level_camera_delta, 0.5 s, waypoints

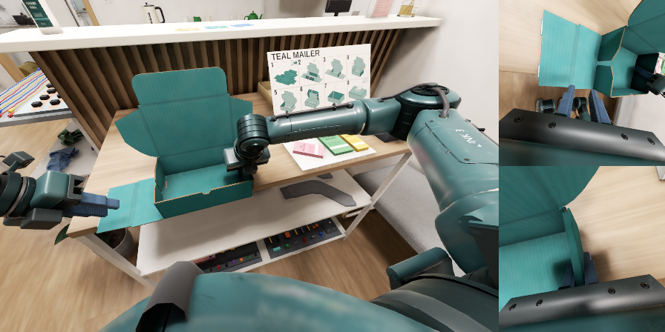R -20 397 395, -13 90 41, 95 0 30, 9. L -304 337 220, 40 83 39, 84 -50 19, 27. Base. Head -18 44. Camera 1237, 0 69 72, 100 0 0

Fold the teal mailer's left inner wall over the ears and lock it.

R500502500499501500491 L466552450520481483523 B500500500
